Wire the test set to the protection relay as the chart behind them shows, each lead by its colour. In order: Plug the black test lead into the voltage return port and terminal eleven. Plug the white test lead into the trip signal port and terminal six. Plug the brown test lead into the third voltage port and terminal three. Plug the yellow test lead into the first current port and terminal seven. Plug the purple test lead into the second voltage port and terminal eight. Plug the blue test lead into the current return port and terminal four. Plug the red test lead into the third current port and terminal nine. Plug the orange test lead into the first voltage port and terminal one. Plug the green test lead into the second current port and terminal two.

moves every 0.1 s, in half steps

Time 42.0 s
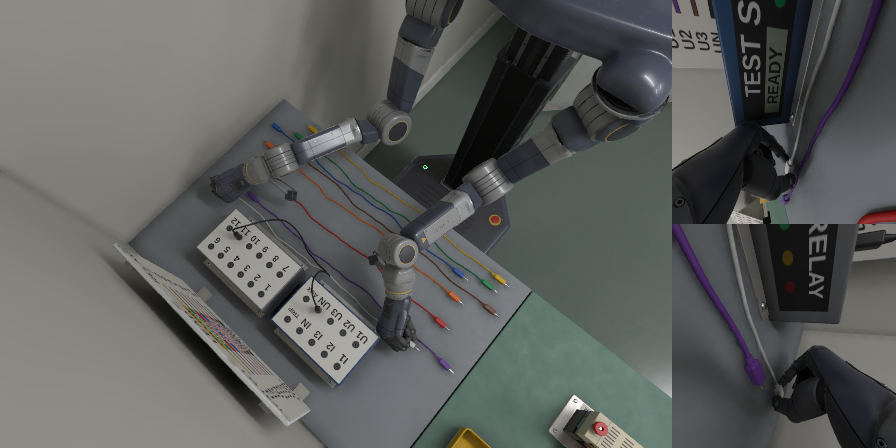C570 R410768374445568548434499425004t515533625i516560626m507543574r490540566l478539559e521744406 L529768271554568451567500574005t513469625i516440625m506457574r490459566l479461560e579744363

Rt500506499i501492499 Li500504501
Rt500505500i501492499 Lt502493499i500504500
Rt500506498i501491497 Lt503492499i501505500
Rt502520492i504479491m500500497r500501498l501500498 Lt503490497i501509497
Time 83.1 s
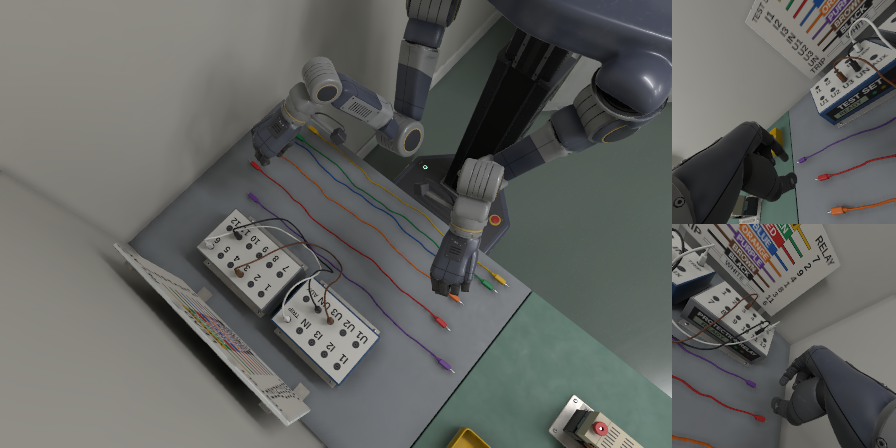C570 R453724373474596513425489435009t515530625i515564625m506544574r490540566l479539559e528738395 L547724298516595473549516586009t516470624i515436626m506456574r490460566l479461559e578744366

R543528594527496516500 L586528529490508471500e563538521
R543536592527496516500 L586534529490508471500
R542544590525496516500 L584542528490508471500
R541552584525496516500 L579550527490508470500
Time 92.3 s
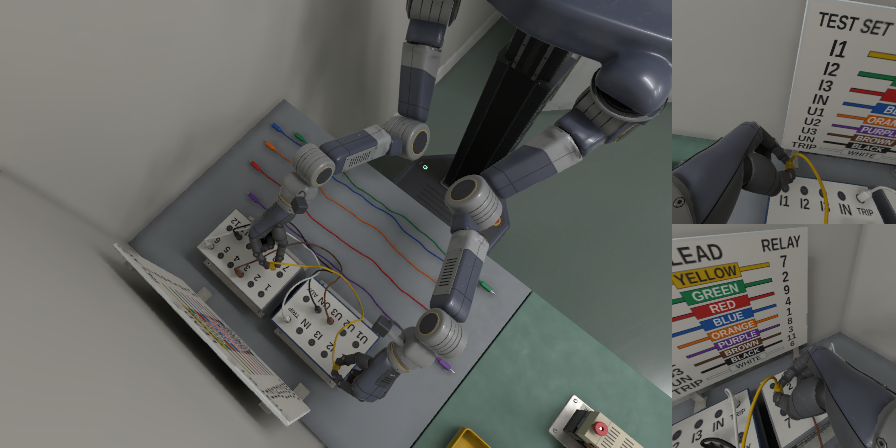C570 R454730310506573432400500491000t516537624i517559626m506545563r490543555l477542550e530734389 L491730255436573523534500594000t516464624i516442626m506455563r490457556l478458550e561714338

R505548497 L496546507i502515494
R504538499 L501538504
R502528501 L502526501
L502514501
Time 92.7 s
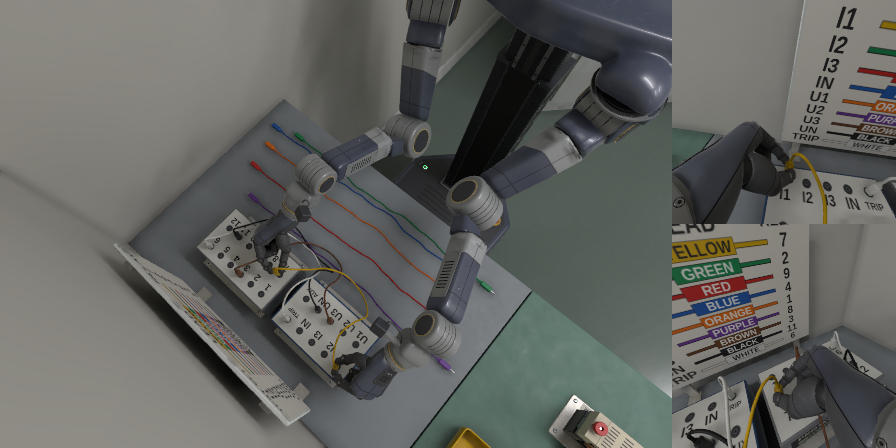C570 R454739309506573432400500491000t516537625i516559626m506545563r490543555l477542550e532737392 L490739255436573523534500594000t516464625i516443626m506455563r490457556l478458550e563717339

R502502501
R502498501
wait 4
L502496501
hold
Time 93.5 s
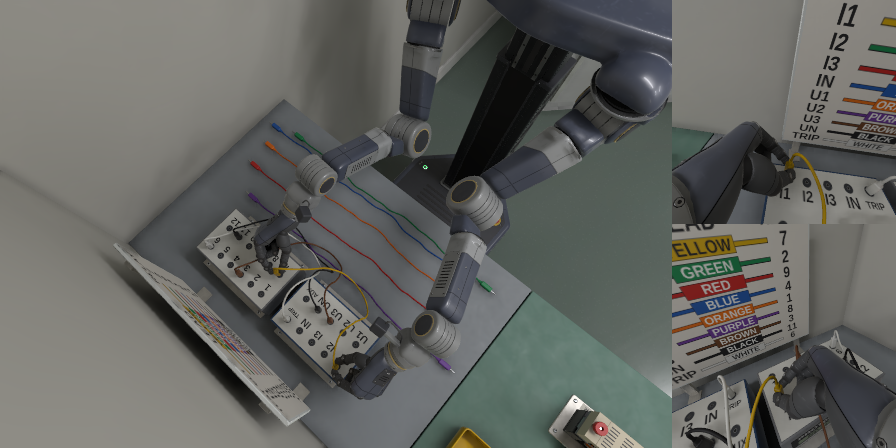C570 R454739309506573432400500491000t516537625i516559626m506545563r490543555l477542550e532737392 L490739255436573523534500594000t516464625i516443626m506455563r490457556l478458550e563718339

hold
L501498502
hold
R501500504 L502500501
R500504506 L503502503
R500506506 L503506503e498494499
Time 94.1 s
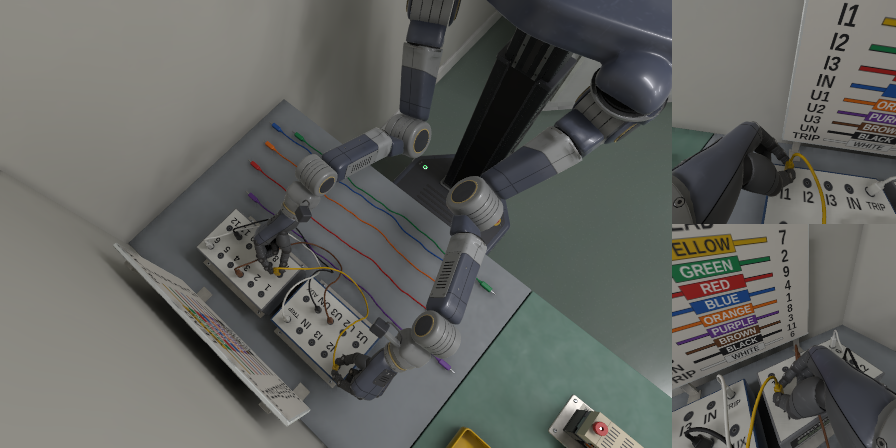C570 R454740309506573432400500491000t516537625i516559626m506545563r490543555l477542550e532738393 L490739255436573523533500594000t516464625i516443626m506455563r490457556l478458550e563718339

R501508504 L503508503
R502510501 L501508504
R502510501502500499500 L503510503
R502508501 L503508503
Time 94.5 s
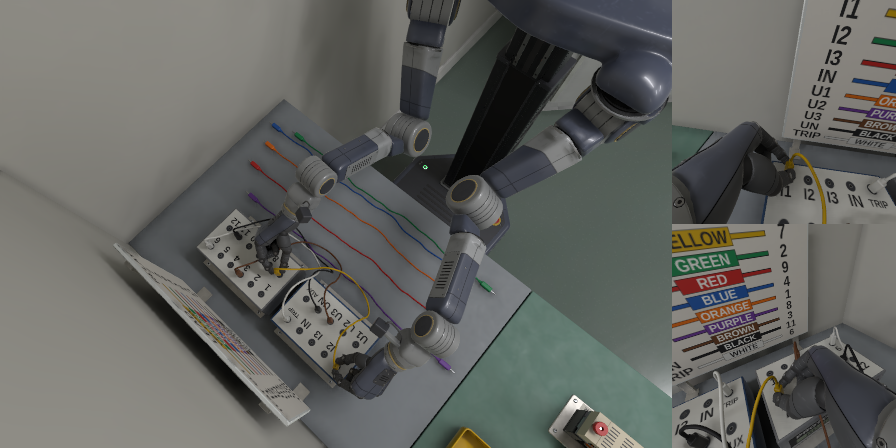C570 R454742309506573432400500491000t516537625i516559626m506545563r490543555l477542550e532738394 L490742256436573523534500594000t516464625i516443626m506455563r490457556l478458550e563718340

R503508503 L503508503
R503508503t501515494i503484494 Lt501484494i503516494
Rt501518493i503481493 Lt501481493i503519493l500501500
R500506500t501521492i504479492 Lt501478491i503521491
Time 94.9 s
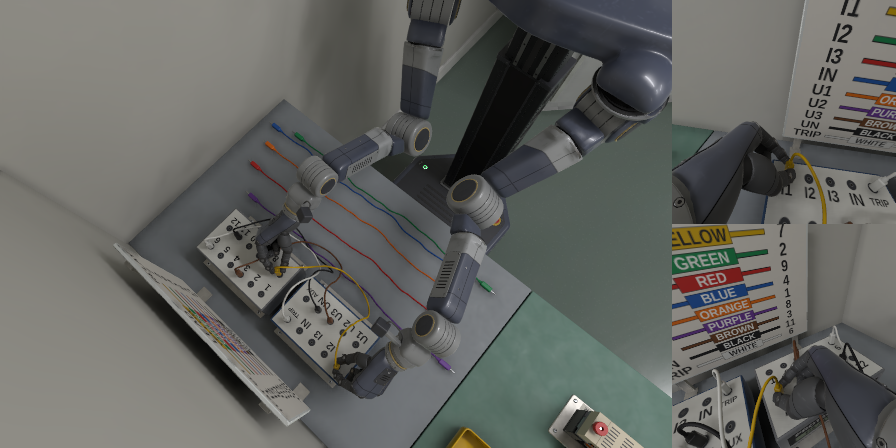C570 R454742310506573432400500491000t516537624i516559626m506545563r490543555l477542550e532738394 L490742256435573522533501594000t516464624i516443626m506455563r490457556l478458550e563718340

Rt502523491i505476490 Lt502476490i505524489
Rt502526489i504474488 Lt502474489i502527487
Rt503528487i504471486 L500502500t504472488i496529485
Lt507473488
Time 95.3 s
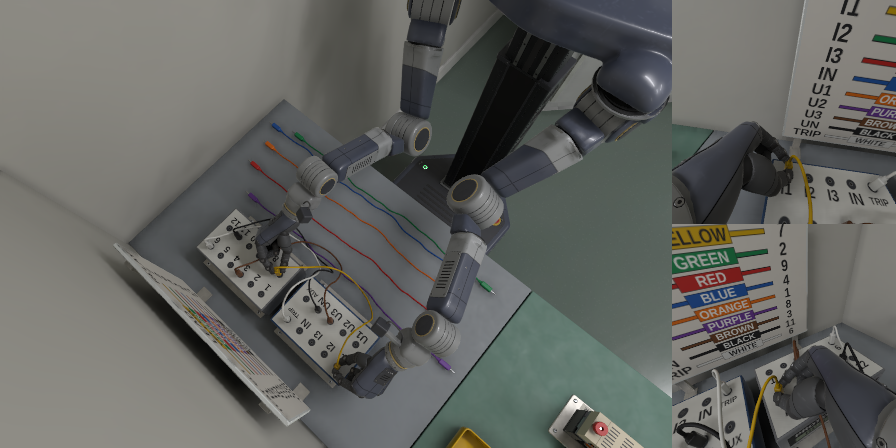C570 R454742310506573432400500491000t516538624i517558626m506545563r490543555l477542550e532738394 L490742256436573523534500594000t513463624i517443626m506455563r490457556l478458550e563718340

Li505529486
R502508501500498500500t504535482i507465480 L502504501498502501500t509464482i507535480
R504514501499496504500t505537480i508463478 L503510503496506501500t508462480i507537479
R502524501500494506500 L501520504494508502500i508537478
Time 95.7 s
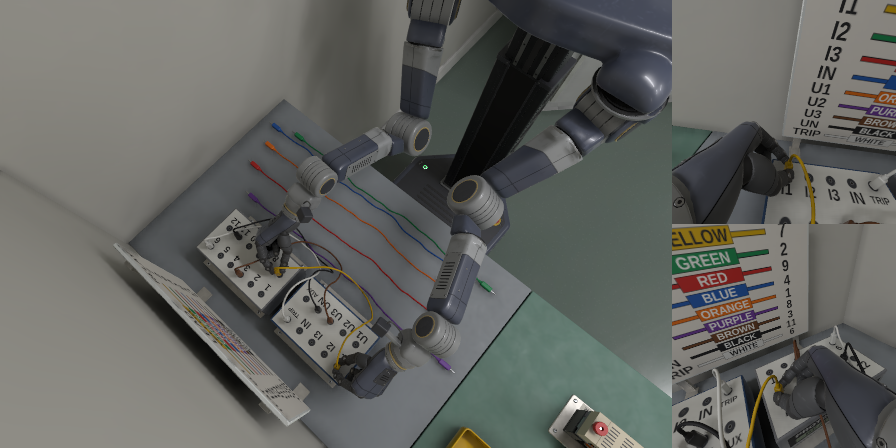C570 R454743310506573432401498490000t515538624i516558626m506545563r490543555l477542550e532739395 L490743256435573523535502594000t514463624i516443626m506455563r490457556l478458550e563719339

R502530499500490508500i508463478 L501532504492508502500t508462479
R502534499502492506500 L499536504494508502500
R502532499504496501500 L497532505498506499500
R501530498506496498500 Lt503464480
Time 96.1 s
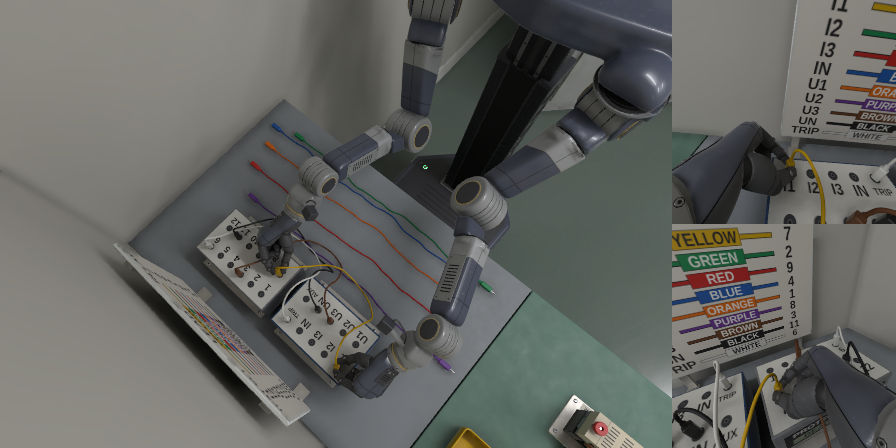C570 R455745310505572431401493485000t517539624i516558626m506545563r490543555l477542550e532741397 L491745256434572522539508592000t519462624i516443626m506455563r490457556l478458550e565720339

R501524498504498499500 L497522505
hold
hold
R502512499501500498500t503536481i508463479l501500501 L499512504499500498500t500473488i505528486
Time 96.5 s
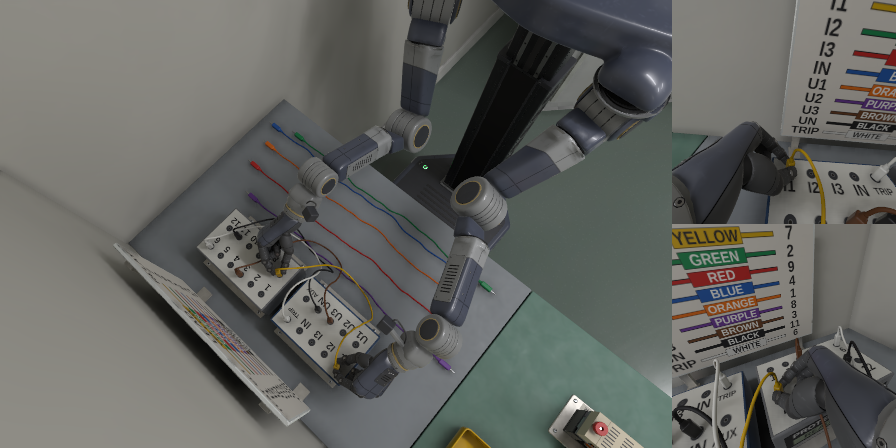C570 R455745310505572431402492485000t518538624i516558626m506545563r490543555l477542550e532741397 L491745256434572522539508592000t520462624i516443626m506455563r490457556l478458550e565720339

R502502501500500500500t501525488i505473487m500500502r500498502l501499502 L503502503500500500500t500492497i501509497
R502500501t498506497i501492496m500499508r500499503l501498505 L502500501t500501500i500499500
R503498503t498493500i500504500m500500507r500498506l501497506 L502498501t500502500i500498500
R503482510t498492500i499506500m500499505l501499507 L511480501t500502500i500497500
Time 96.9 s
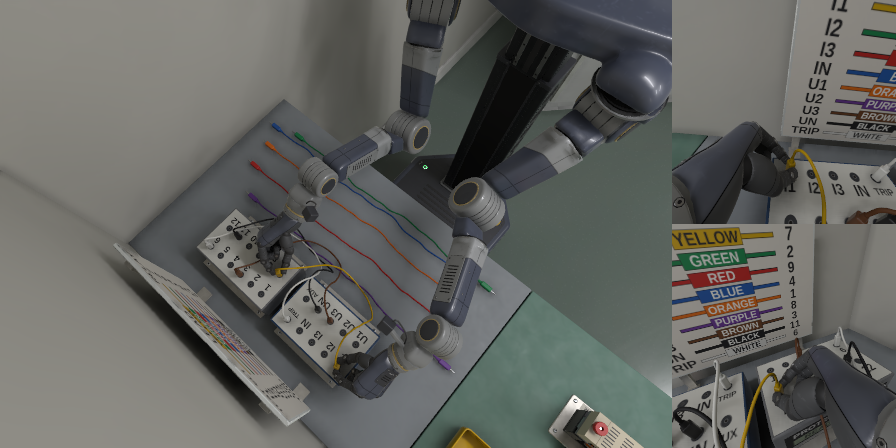C570 R455745309505572431402492485000t517536624i516560625m507544569r490542559l478539555e533742398 L491745256434572522539508592002t520465624i516441626m506455563r490457556l478458550e565721340

R501462518502500501500t498491500i499505500m500500502 L516460500498500499500t499503500i499496500m500500501
R499452519512496507500t499495501m500500502r500500502 L517452502493502489500t497505500i499495500m500499503r500501502l500500503
R498456517524492512500t500499500i500501500m500500502r500500502 L516456504486504477500i499497499m500501506r500502506l501503504
R496460518529490515500m500500502 L515460502482504472500t497502500m500502508r500502505l501501505
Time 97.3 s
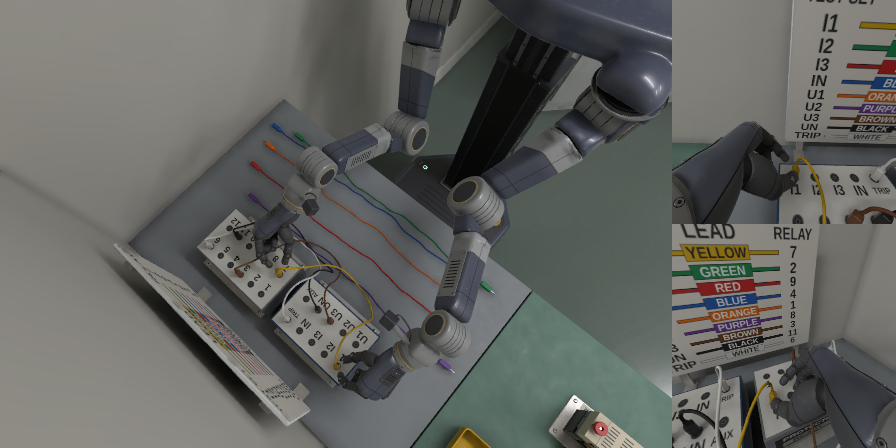C570 R454737313503578438402489481011t515528624i515564625m507544572r490541563l479539559e530739395 L494737255441579518541510591009t518469624i515436626m506455566r490458558l478459553e564719340

R494462518531488515500m500500502r500500502 L519462501484504471500t498501500r500503504l501501503
R493462520531490515500t500501500r500500502 L521462503484504471500m500499503r500502504
R492464525529490515500i500499500m500500502 L526462504482504472500t499500500m500500502l500500502
R491466529529488515500e480476480 L529466507482504472500m500500502
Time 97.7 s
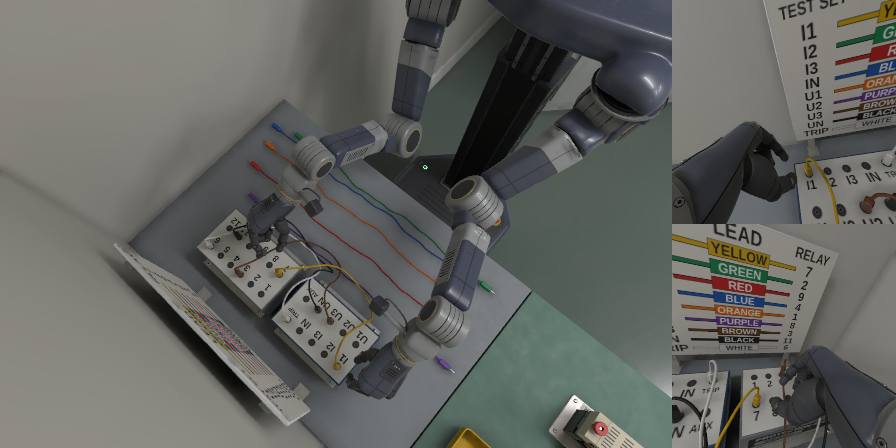C570 R452729318498591458406483470009t515530624i515564625m507544574r490541565l479539559e525734391 L500729255461592509546511588009t516470624i515436625m507456572r490461563l478460556e562716339

R490468532531490515500r500499501 L533468508482504472500r500499502
R488474532531490515500 L535474507484506471500m500500502l500500502e494490502
R487478537531490515500 L537478507484506471500
R486482541529490515500 L541482508484504471500r500499501
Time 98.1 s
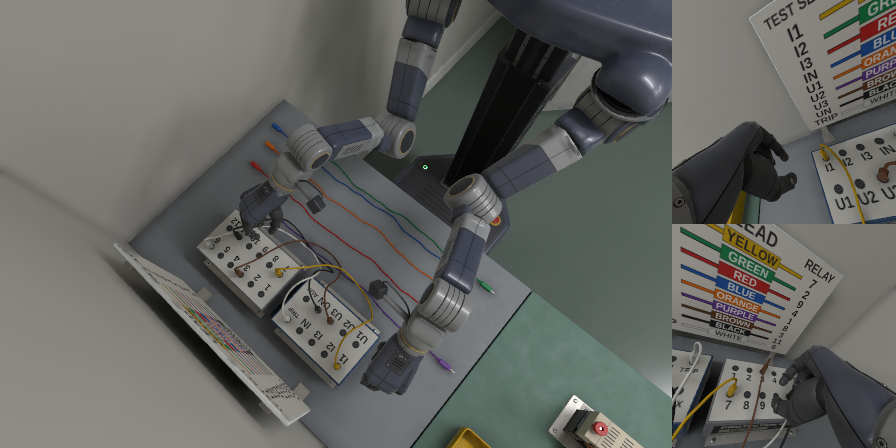C570 R449724326489597480411481458009t515530624i515564625m507544574r490540566l479539559e521729388 L508724256482598497552512585009t515470624i515436625m507457574r490460565l478460558e561715339

R484486543529488515500 L546488509482504472500l501500501
R481494544531488515500 L548494510482506472500
R481500546531490515500 L550500510484504471500l501501501
R480506549529490515500 L552506509484504471500
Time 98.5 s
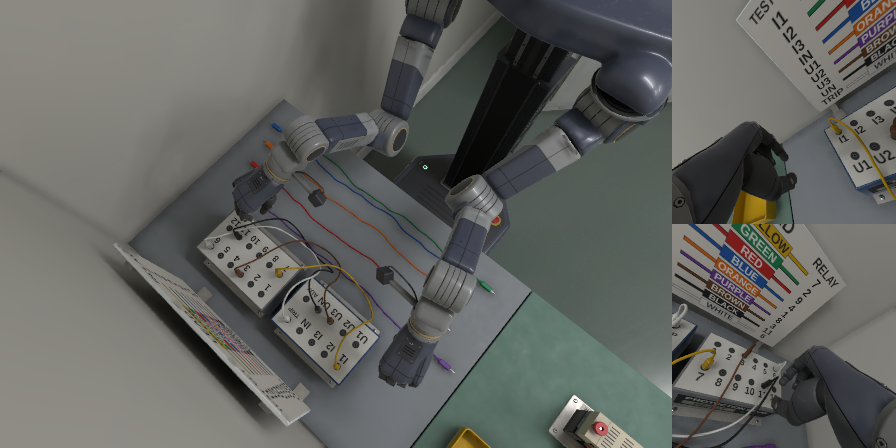C570 R444722337479598501417483447009t515530624i515564625m507544574r490540566l479539559e517729390 L519722257504599484557511581009t515470624i515436625m507456574r490459566l479460559e563719340

R480512551529490517500 L553512511484504471500
R480520551529490517500 L553520511482504472500
R480528551529490515500 L554528511482504472500
R482536548531488515500 L552536509484504471500
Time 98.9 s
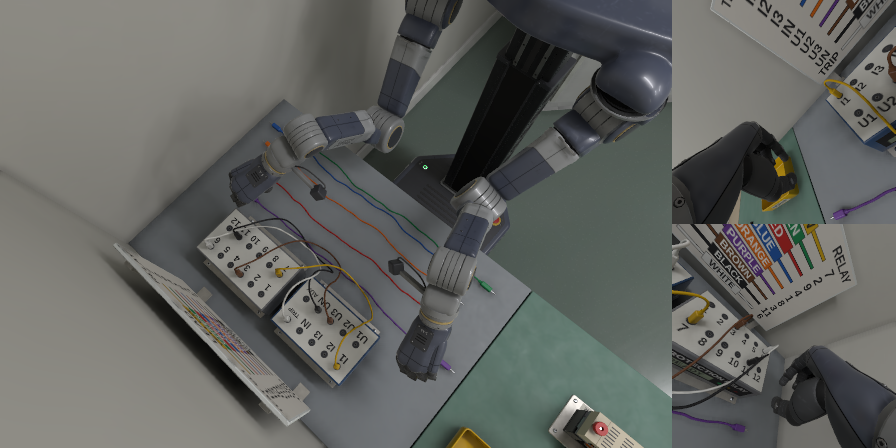C570 R439726348466592520424486437009t515530624i515564625m507544574r490540566l479539559e515734396 L531727258524593471562508578009t515470624i515436625m507456574r490459566l479461560e569729343

R481544546531490515500 L550544510484504471500
R483552544529490515500 L548554508484504471500
R484560541529490515500 L542562510484504471500
R486570535531490515500 L537570509482504472500
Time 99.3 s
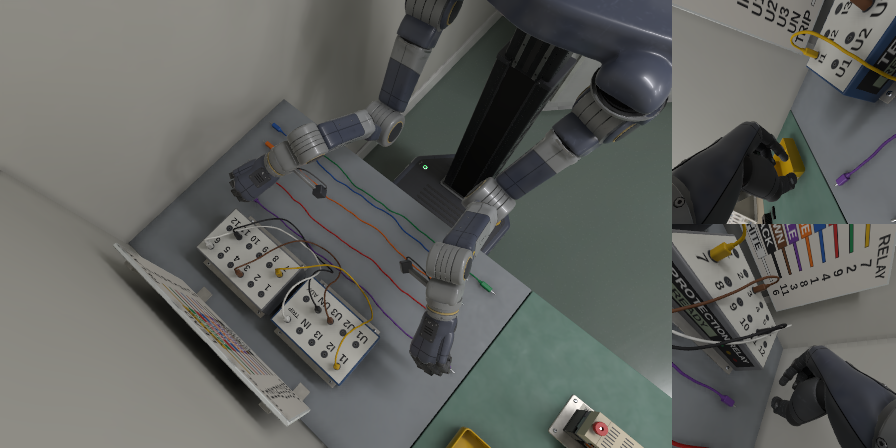C570 R434738359454580537431493428009t515530624i515563625m507544574r490540566l479539559e517742405 L542738260543581459565504576009t515470624i515436625m507456574r490459566l479461560e578740349

R491578527529490515500 L531576506483504474500
R495578522521492511500 L522578507489504480500
R496570516512494507500 L514572505493502487500
R498554509505498505500 L509556502
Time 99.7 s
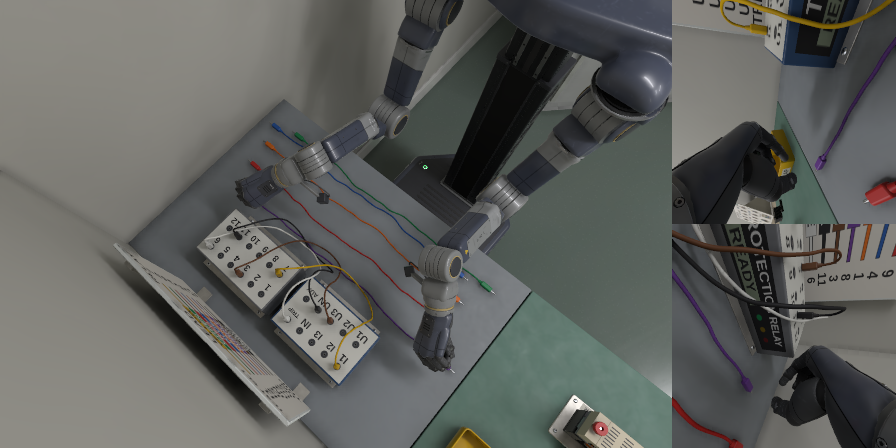C570 R432754364445569547436500423009t515530624i515563625m507544574r490540566l479539559e522748414 L548754260553569451568500574009t515470624i515436625m507456574r490459566l479461560e589748355

R501540504 L504538501
R502520499 L502518501
hold
R502498501
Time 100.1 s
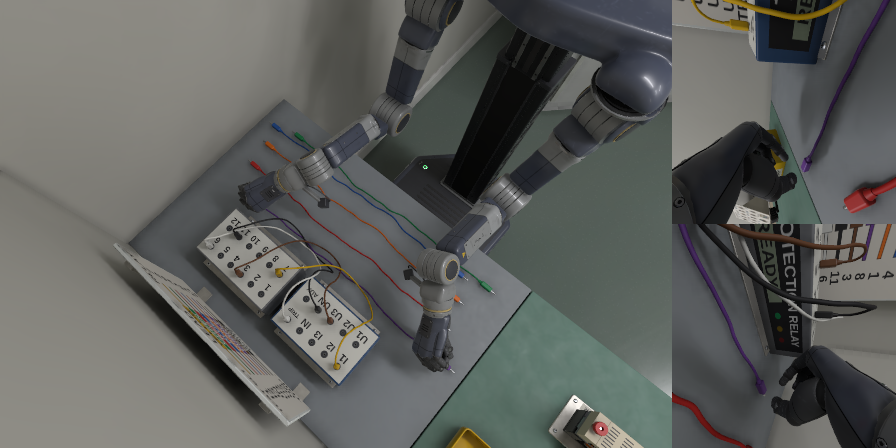C570 R431760364444568547436500423009t515530624i515563625m507544574r490540566l479539559e523750416 L548760260553568450568500574009t515470624i515436625m507456574r490459566l479461560e591749356

hold
hold
hold
R502510499 L501512502
R502520499500502500500 L501524504499498498500
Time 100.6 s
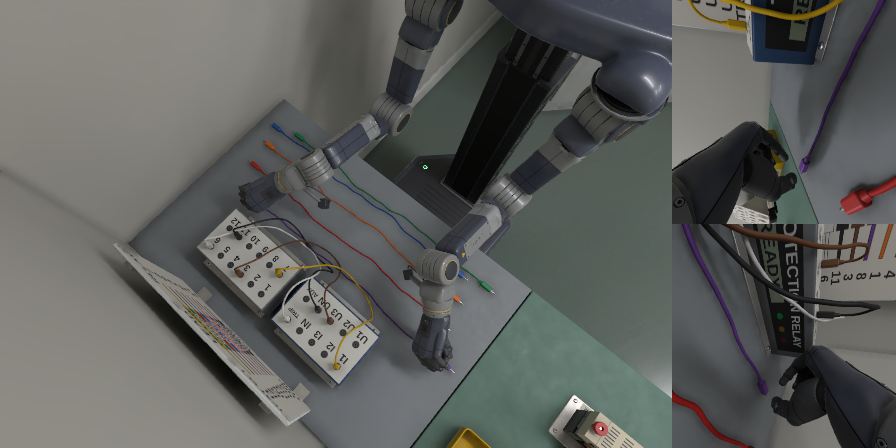C570 R432761364444568547435500424009t515530624i515563625m507544574r490540566l479539559e523750416 L548762261554568451567500574009t515470624i515436625m507456574r490459566l479461560e591749356

R502526499 L501528504
R502526499500502500500 L501526502
R502522501 L501522502
R502514501 L502514501
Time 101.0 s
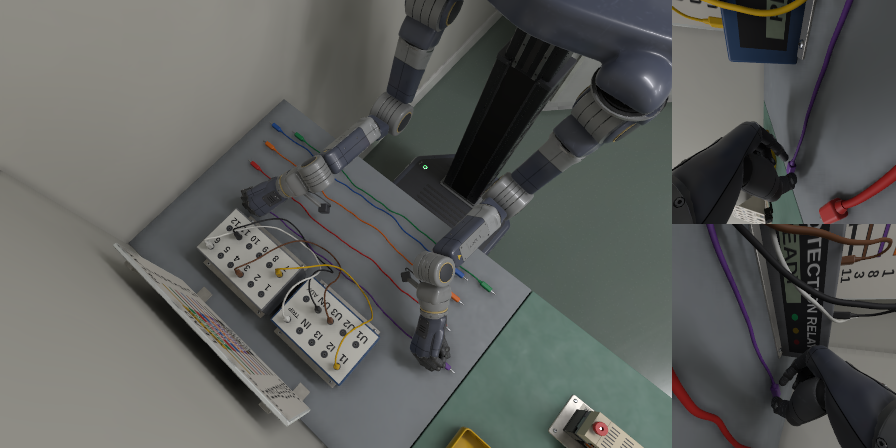C570 R432767364445568548434500425009t515530624i515563625m507544574r490540566l479539559e524750417 L548767261555568451567500574009t515470624i515436625m507456574r490459566l479461560e592750357

R501510502 L502510501
R501506502 L502506501
hold
Li500501500
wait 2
Rt500504500i500495500 Lt501495500i501505500
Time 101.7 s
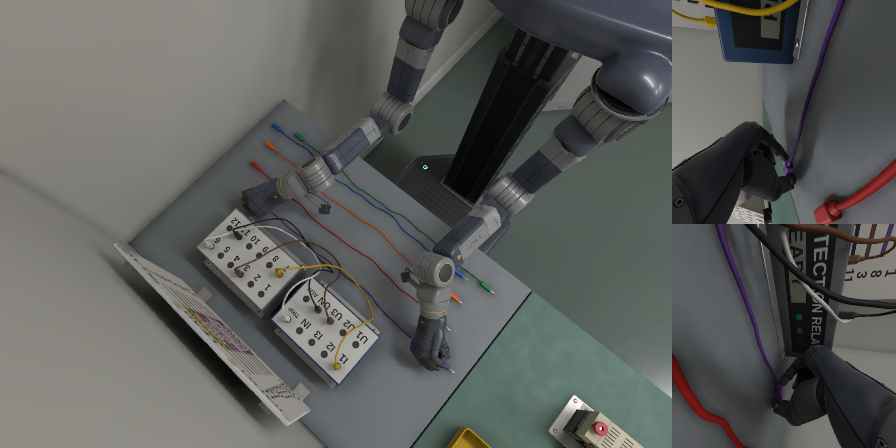C570 R432768364445568548434500424009t515530624i515564625m507544574r490540566l479539559e524750417 L548768261554568451567500574009t514470624i515436625m507456574r490459566l479461560e593750357

hold
Rt500504500i501494500 Li501505500
Rt500504500i501493500 Lt501495500i501506500
Rt500504500i501493500 Lt500496500i501506500
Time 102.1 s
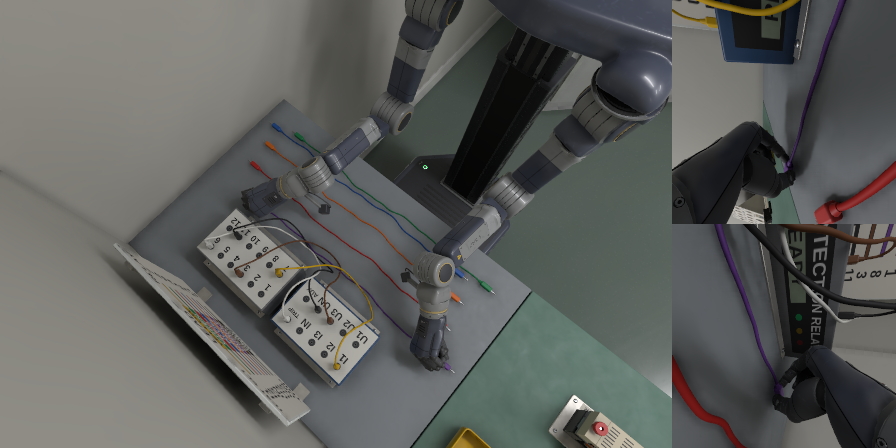C570 R432768364445568548434500424003t515534624i515560626m507544574r490540566l479539559e524750417 L548768261554568451567500574003t515465624i515439626m507456574r490459566l479461560e593750357

Rt500501500i501495499 Lt500496500i501507500
Rt502512496i503485494m500500498r500501499l500500499 Lt501494498i502509497
Rt503525489i505473487m500500497r500500497l500500497 Lt502481492i504522491m500500497r500500497l500500498
Rt504534483i507466481 Lt504469485i507532483
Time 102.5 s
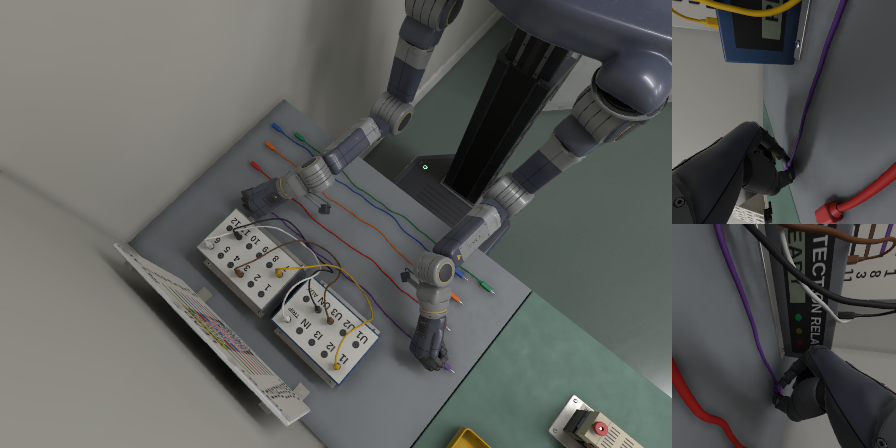C570 R431768364445568548434500424000t515536624i516557626m507544573r490540565l478540558e524750417 L548768261554568450567500574000t515463624i516441626m507456574r490459566l479461559e593750357

R502502501m500500497r500500497 Lt504467483i507534481m500500497r500500497l501500497
Ri507465481m500500497r500500497l501501498 Lt504467483i507535481m500500497r500500497l501499497
Rt505532484m500500497l501501498 Lm500500497r500500497
R502490501m500500497r500500497l501501498 L502492501m500500497r500500497l500500498
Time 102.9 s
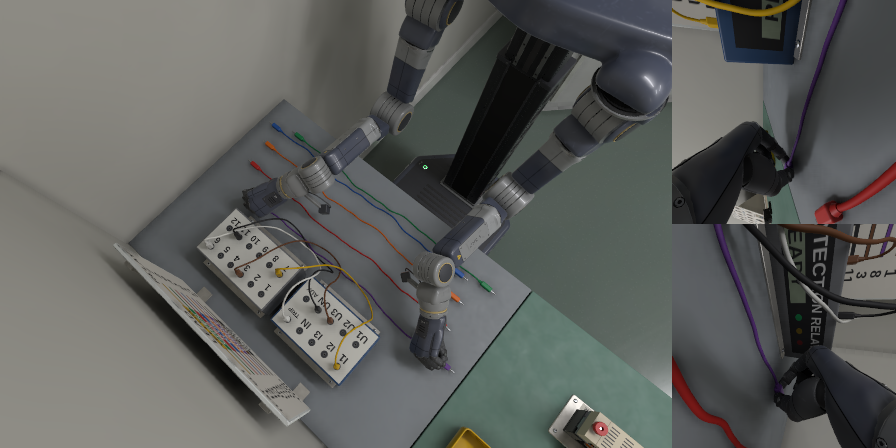C570 R432768364445568548434500424000t514537624i516557626m507544569r490540561l479540555e524750417 L548768261554568450567500574000t515462624i516442626m507456570r490460561l479460556e593750357

R504470499 L501472504m500500497r500500497l500500498
R505440497493500504500t505529486i507468483m500500497r500501497l500500498 L495442505496500507500t504470486i506532483m500500497l500500498
R509418494480500509500t504521491i505475488m500500497l500500498 L492420508491500519500t504478491i505525489m500500497r500499497l500499498e487496505
R510410491471500514500t503514495i503482493r500501497 L488410511484498527500t503485495i502518493m500500497l500499498
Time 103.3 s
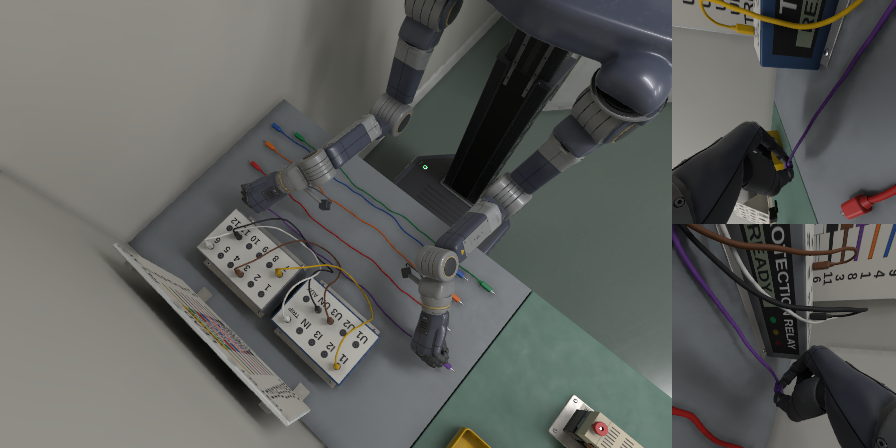C570 R432756362443570543435493425000t515537624i516557626m507544566r490541558l479541553e524750416 L547757262550570449567507574000t514462624i516442626m507456566r490460559l479460553e591750357

R513414488469502514500m500500497l500501498 L483412515483498529500i503518493m500500497r500499498l500499498
R512424484468504511500t503516495i503483494r500501498 L479424514485498531500
R511434480467504507500m500501498 L476434512490496532500i503517493m500499498r499499499l500499499
R513440478466504503500 L474440513494496533500
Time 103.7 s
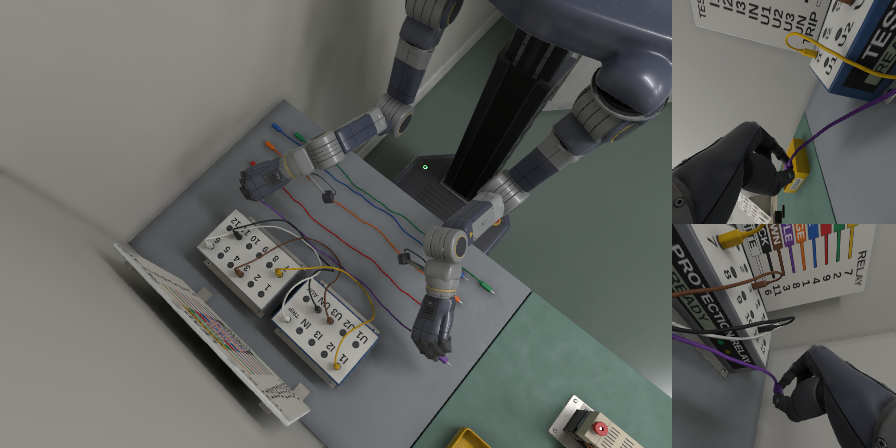C570 R435740358438574526434469431000t515535624i516557626m507544563r490542556l478542551e524750415 L541740264534574442561530573000t514464624i516442626m507456563r490459557l478459551e589749358

R514444476465504501500i503483493r499502499 L472446513496496534500
R514450476466506496500 L472450513498494533500
R514454476465506495500 L471456514501494535500
R512460474467506492500 L468460512505494534500t504482494i503516494r500499499
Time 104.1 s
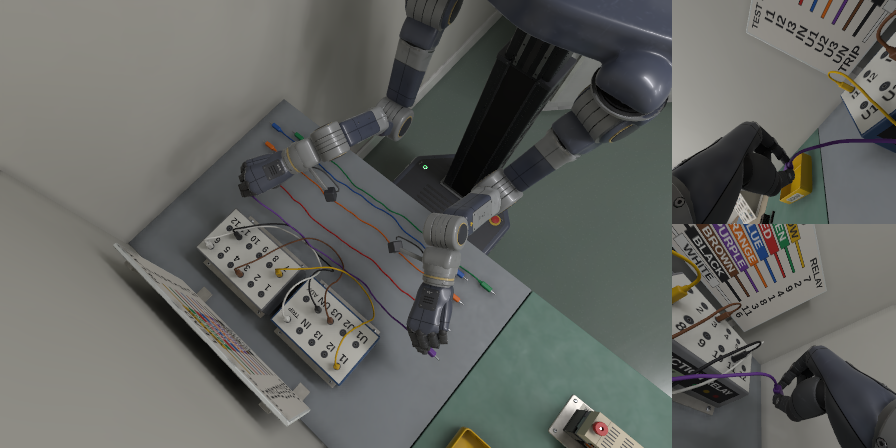C570 R438729352440580508431454444001t515535624i516556626m507545563r490543555l478542551e524748411 L534729267516580442548546575000t514464624i516443626m507455563r490458556l478458551e585747358

R511466472468506488500 L468464511509494533500
R513470470469508485500 L466468511511492532500
R513472470469508485500 L466472511512492532500
R511474470471506483500 L466476511514494531500
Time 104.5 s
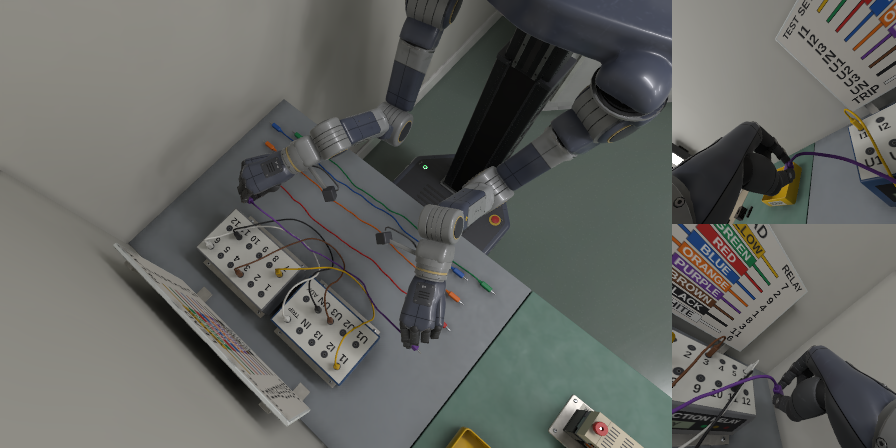C570 R440722344449585491423450460001t515535624i516556626m507545563r490543555l478542551e523744405 L525722269498586449531549581000t515463625i516442626m507455562r490457556l478458551e578742357

R511478470472504480500 L466480511516496531500
R511482470474504478500 L465482509518496528500
R508484469475504476500 L465484507522498527500
R508488469476502473500 L465488507524500527500
